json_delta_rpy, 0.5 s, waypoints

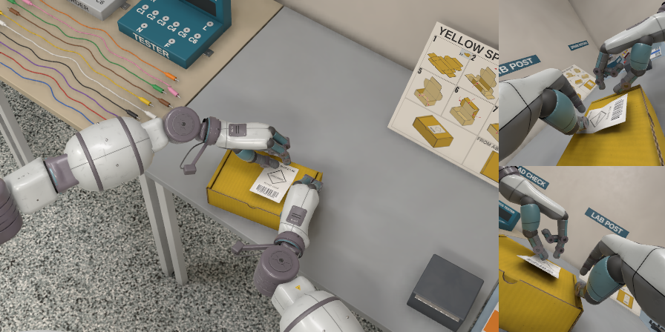R 840 -114 100, 68 2 -73, 73 2 68, 5, tips 23 44 150, 23 84 154, 8 54 92. L 896 -15 103, 26 -52 -82, -37 73 -58, 1, tips 21 -43 153, 24 -75 155, 9 -55 93. Base. Camera 59 -357 1483, 48 24 -84, 45 -90 0

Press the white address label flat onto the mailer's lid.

{"right": {"position": {"x": 5.2, "y": -1.3, "z": -11.9}, "rotation": {"roll": -0.2, "pitch": 0.3, "yaw": -0.1}, "grip": 0.28, "thumb": {"thumb_x": -2.1, "thumb_y": -29.1, "thumb_z": 4.3}, "index": {"index_x": -0.6, "index_y": 0.3, "index_z": 0.4}, "middle": {"middle_x": -0.3, "middle_y": 0.4, "middle_z": 0.0}}, "left": {"position": {"x": 1.9, "y": 1.1, "z": -6.9}, "rotation": {"roll": 0.5, "pitch": 0.5, "yaw": -0.1}, "grip": 0.27, "thumb": {"thumb_x": -0.5, "thumb_y": 32.0, "thumb_z": 2.5}, "middle": {"middle_x": -0.6, "middle_y": 0.3, "middle_z": -0.4}}, "base": {"forward": 0.2, "left": 0.1, "turn_left": 0.0}}
